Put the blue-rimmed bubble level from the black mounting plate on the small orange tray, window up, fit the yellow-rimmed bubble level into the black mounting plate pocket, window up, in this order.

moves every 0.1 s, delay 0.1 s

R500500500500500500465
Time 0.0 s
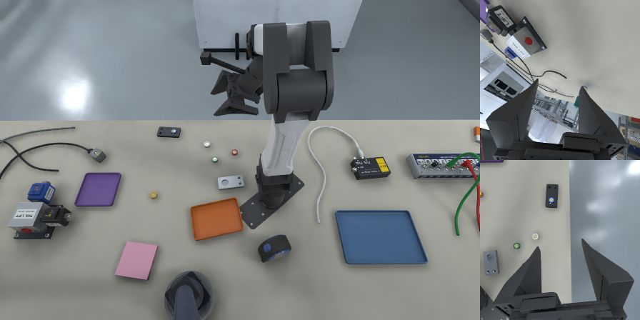C557 R485631383445583505483483597075 L358630270487580558439540431075

R498500501502497499500
R495501502506492497500
R491503502511484495500
R485504501517475493500
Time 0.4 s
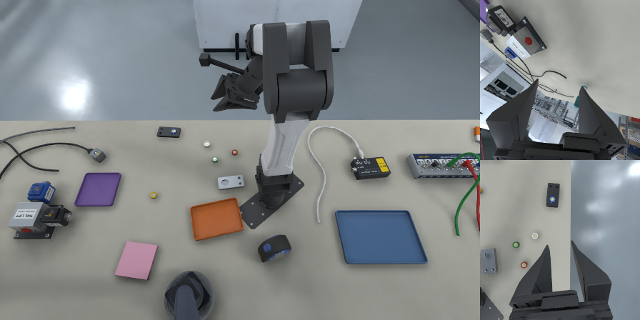C557 R484632382447585504474479594040 L358630270487580558439540431075

R481505500521468491500
R479506500523464490500
R479506500524463490500
R479507501524463491500
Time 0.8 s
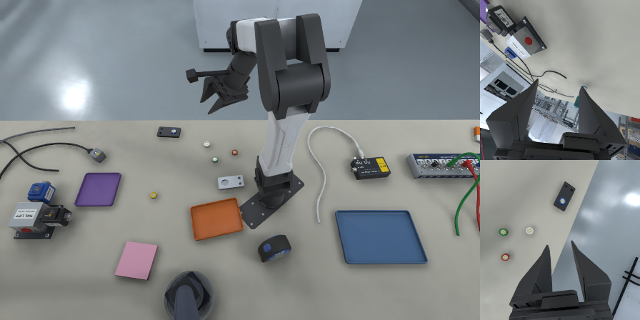C557 R478634381453588506440464572040 L358630270487580558439540431075

R479506501524463491500
R477506502524463491500
R476506501524463491500
R475506501524462491500
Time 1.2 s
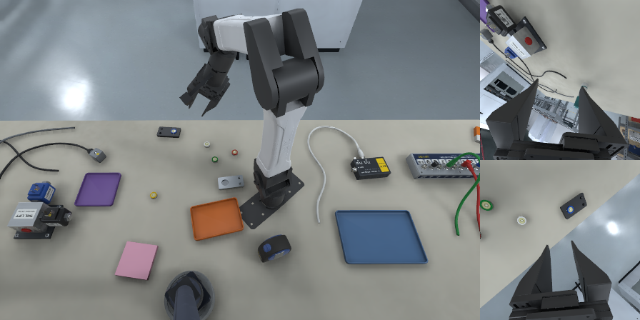C557 R469636380460591513411458518040 L358630270487580558439540431075

R474506500524463491500
R474505501524463491500
R474508499523463491500
R475512497522463490500
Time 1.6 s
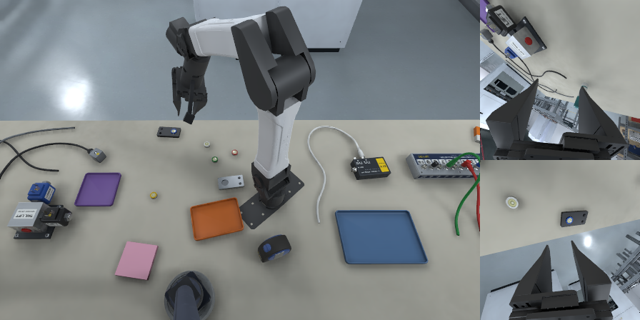C557 R460639379462590521411471464040 L358630270487580558439540431075

R476514496521465491500
R477516497521468492500
R482517497517474493500
R487517496512481494500
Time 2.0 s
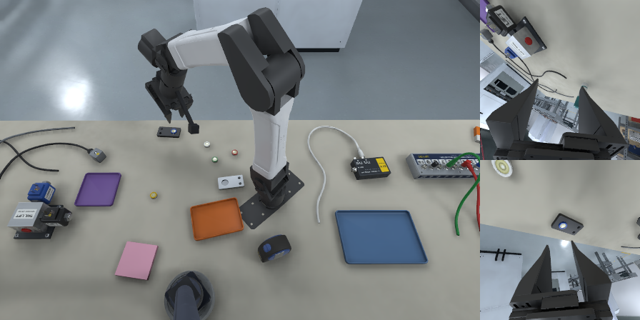C557 R452643378461588529429492430040 L358630270487580558439540431075

R493514496506488495500
R498509497503494497500
hold
hold
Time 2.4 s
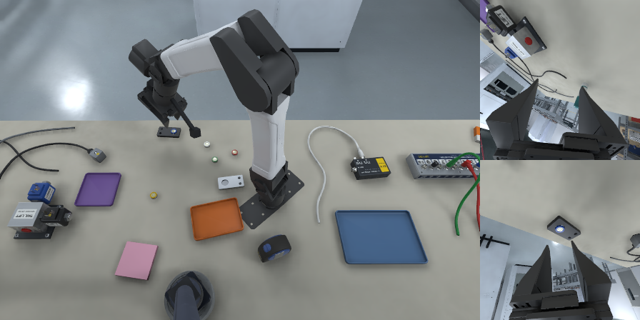C557 R450645377461587530439500421040 L358630270487580558439540431075

R500505499500499499492
R499504499501498501500
R497504498502498503488
R496509496502498504500
R496512496502498504500
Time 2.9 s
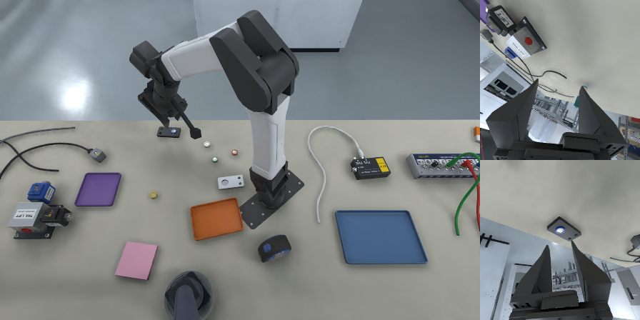C557 R449646377460586531440500420040 L358630270487580558439540431075

R496514497
R497515497
R498513497
R500511497
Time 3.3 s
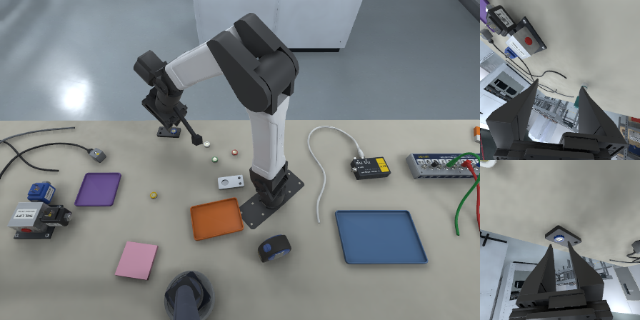C557 R449652377456584532440500420028 L358630270487580558439540431075

R500509497499499499500
hold
hold
hold
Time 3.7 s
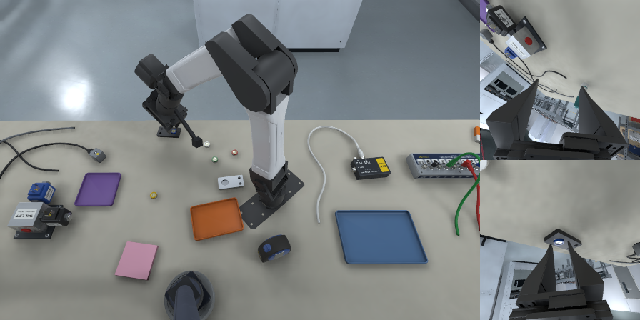C557 R448653377456584532441500420028 L358630270487580558439540431075

R501505497499499499485
hold
hold
R500505497499499499493
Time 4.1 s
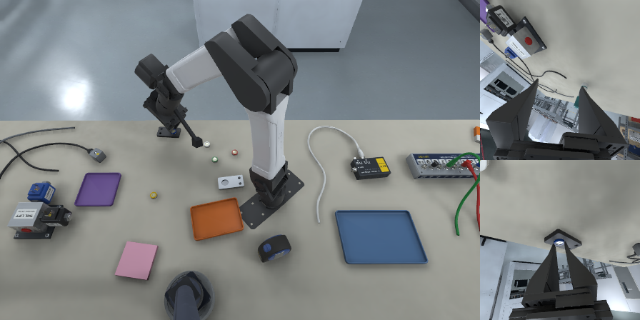C557 R448653377456584532441500420017 L358630270487580558439540431075

R500504497
R499496498500499500500
R497488499501499501504
R498481497501497501500
R499476493501494502500
R506474481501487501500
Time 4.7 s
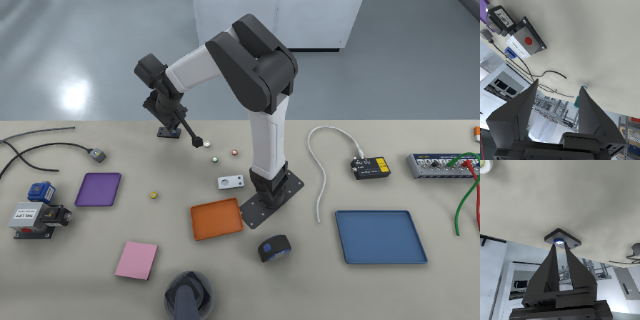C557 R449651376456584531442500419017 L358630270487580558439540431075

R513477466501478500500
R519484451501469500500
R525494441501463499500
R528501436501459498500
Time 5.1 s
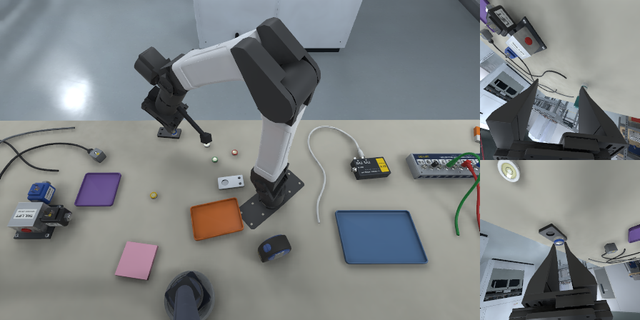C557 R453643364448583519467501406017 L358630270487580558439540431075

R528503435501458498500
R528504435501457499500
R529504435501457499500
R529504437501458499500
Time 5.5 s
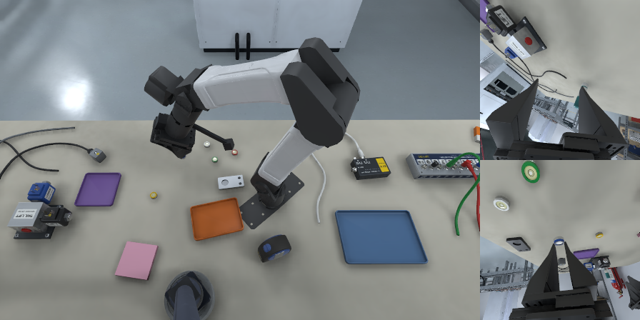C557 R463643340446584492520503402017 L358630270487580558439540431075

R529504438500458499500
R529505441500459499500
R529507445500462499500
R525512453501468500500
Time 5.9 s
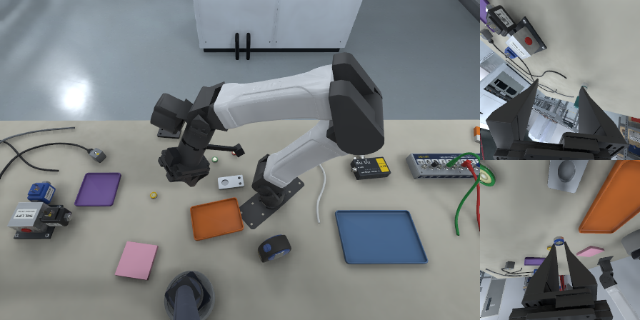C557 R470644321455584470561504421017 L358630270487580558439540431075

R519515464500476500500
R513516477500485500500
R507512487
R503508493500496501500
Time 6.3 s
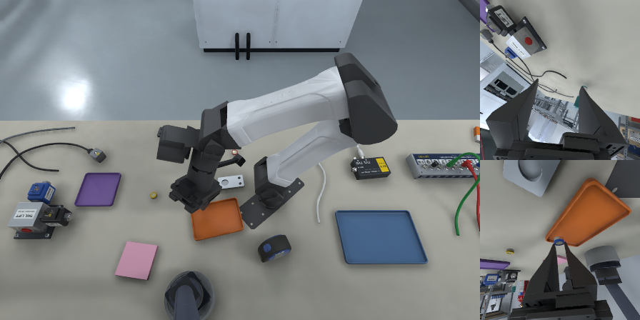C557 R477648307467585458582504443017 L358630270487580558439540431075

R501504497
hold
hold
R502503498500500499500
R503505497501500498500
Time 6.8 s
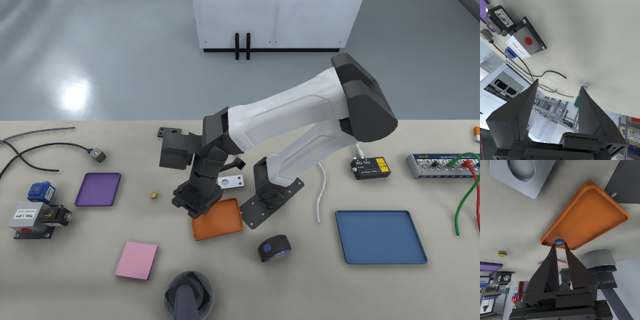C557 R478650305468584457584504446017 L358630270487580558439540431075

R504507495
R503508495501500498500
R502508496
R501507498
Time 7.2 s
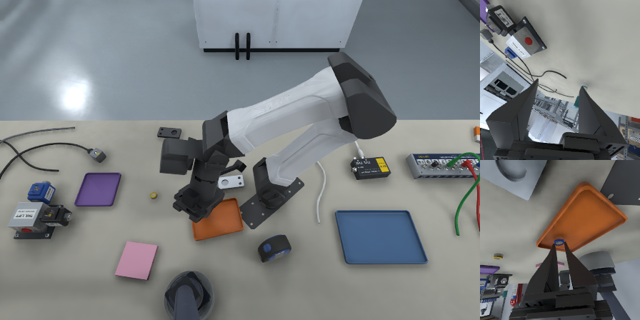C557 R479651304470585458584503446017 L358630270487580558439540431075

hold
hold
hold
R500503500500501499517
hold
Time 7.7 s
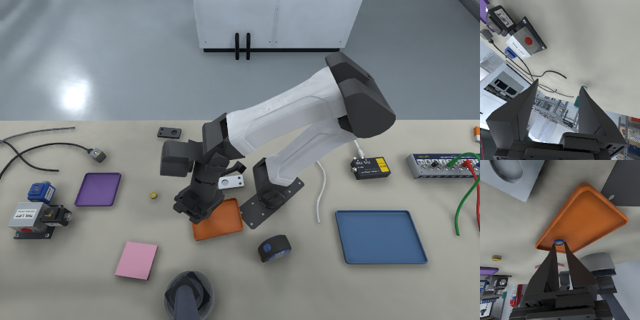C557 R479652303470585457584503446017 L358630270487580558439540431075

hold
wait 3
R499496500500500501500
R498490500500501501500
R493485503500504500500
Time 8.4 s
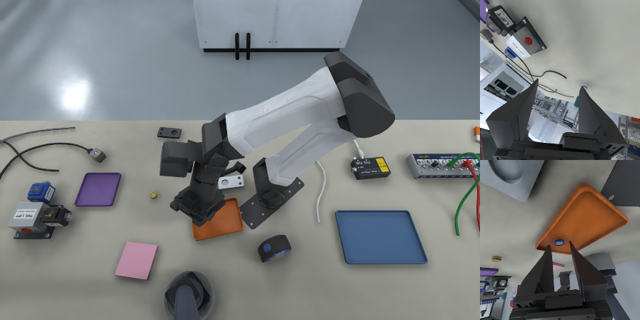C557 R479652303470585458584503446034 L358630270487580558439540431075

R484482507500509500500
R471482511500517502500
R461485514499524503500
R456488517498529503500
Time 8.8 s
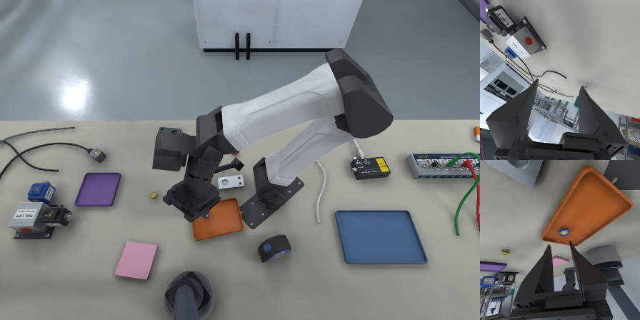C557 R473647306464585462576503435034 L358630270487580558439540431075

R454491519497532503500
R455493519498534503500
R457494518498534503500
R459496518498533503500
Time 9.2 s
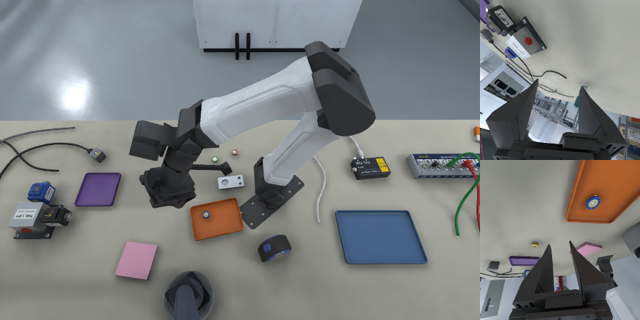C557 R458645312450584477545502411034 L358630270487580558439540431075

R461498518497531504500
R466502516498527504500
R472506513498522503500
R482509509499515501500
